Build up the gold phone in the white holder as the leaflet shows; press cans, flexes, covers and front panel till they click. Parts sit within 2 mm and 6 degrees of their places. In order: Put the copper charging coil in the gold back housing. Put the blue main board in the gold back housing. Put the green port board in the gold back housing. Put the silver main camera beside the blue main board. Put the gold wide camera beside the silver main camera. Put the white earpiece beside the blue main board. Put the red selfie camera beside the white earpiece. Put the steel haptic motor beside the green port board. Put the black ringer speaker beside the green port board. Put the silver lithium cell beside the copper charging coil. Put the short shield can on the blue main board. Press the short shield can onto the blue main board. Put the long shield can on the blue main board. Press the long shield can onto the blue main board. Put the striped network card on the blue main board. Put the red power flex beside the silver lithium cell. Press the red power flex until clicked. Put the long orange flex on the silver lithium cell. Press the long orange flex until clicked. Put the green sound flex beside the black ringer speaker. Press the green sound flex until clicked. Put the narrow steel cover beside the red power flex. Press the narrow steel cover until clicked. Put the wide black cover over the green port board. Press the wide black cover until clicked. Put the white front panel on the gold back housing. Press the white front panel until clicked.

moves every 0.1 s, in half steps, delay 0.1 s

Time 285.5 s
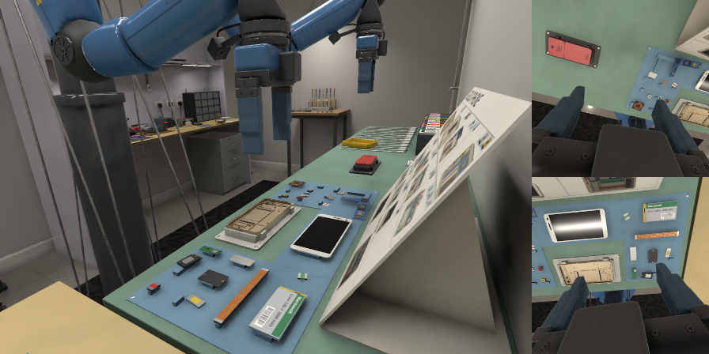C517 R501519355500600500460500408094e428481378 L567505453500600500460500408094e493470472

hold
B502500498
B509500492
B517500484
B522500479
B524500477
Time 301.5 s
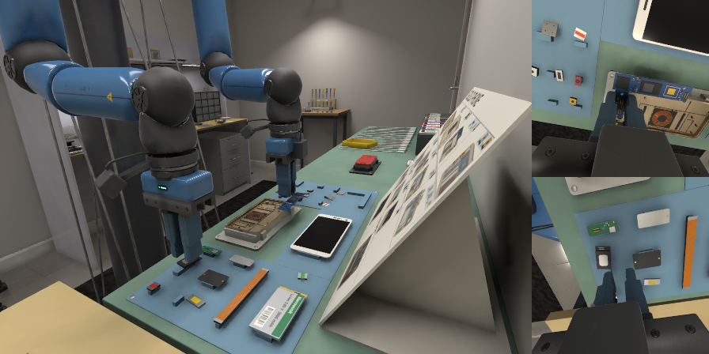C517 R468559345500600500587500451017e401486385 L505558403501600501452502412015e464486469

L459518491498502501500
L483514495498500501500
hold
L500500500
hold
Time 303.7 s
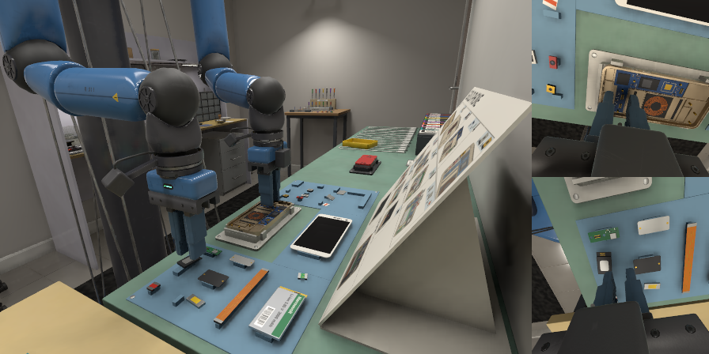C517 R471559349500600500587500451017e401486385 L501560402500600500451500413020e463486471

R528506552 L537484551500506500500
R526506550 L552494575500508500500
R520506537 L561498588500510500500
R512502522 L565502593500512500500
R505500510 L564510591502512499500
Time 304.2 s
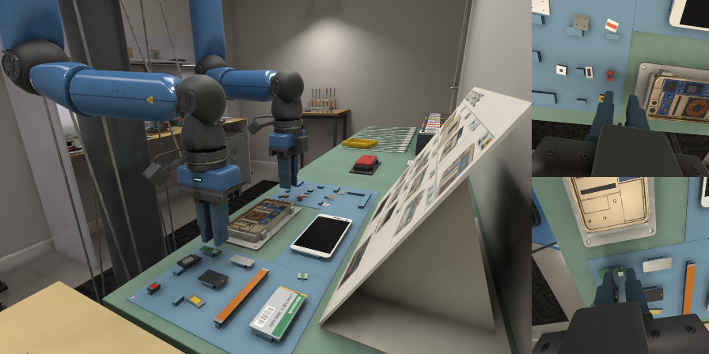C517 R477561360500600500587500451017e402486383 L517558425499600499443499418020e459486477

L558518583502510499500
R500500500 L543520559501508498500
L527520535
L513514519502502499500
hold
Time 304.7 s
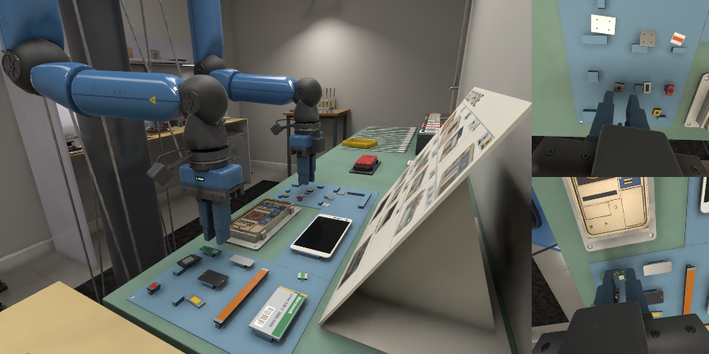C517 R477561361500600500587500451017e402486383 L525563436500600500439500421020e459486476

R500500500
hold
R500502500
R500514500
R500526500
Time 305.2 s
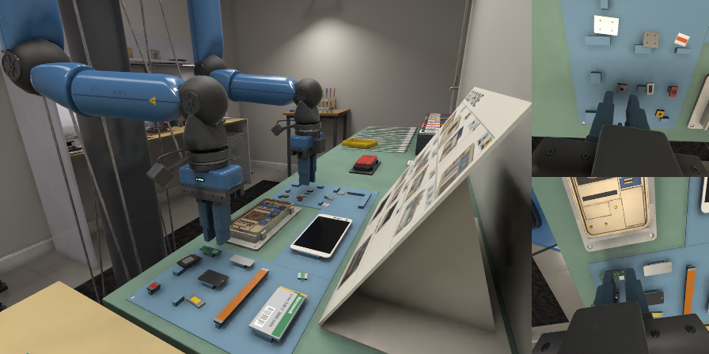C517 R477562361500600500587500451017e402486383 L525563436500600500439500421020e459486476

R500522500
R500514500
hold
hold
R500500500500500500491
hold
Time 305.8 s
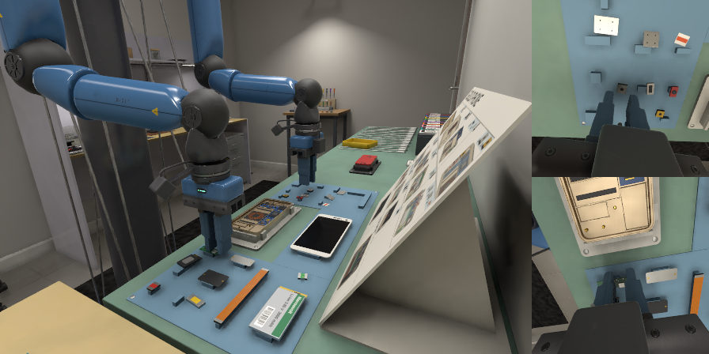C517 R477566361500600500587500451017e403486382 L525563436500600500439500421020e459486476

hold
hold
hold
hold
R499488502500500500497
R499474502
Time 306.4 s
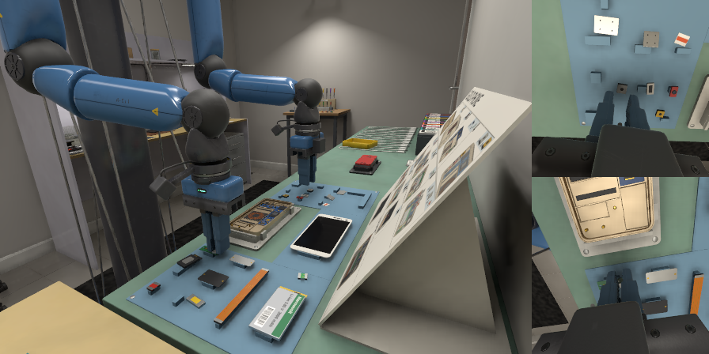C517 R477564361500600500587500451008e403486382 L525563436500600500439500421020e459486476

R504470507
R512472516
R523476534
R533484548
R538492554
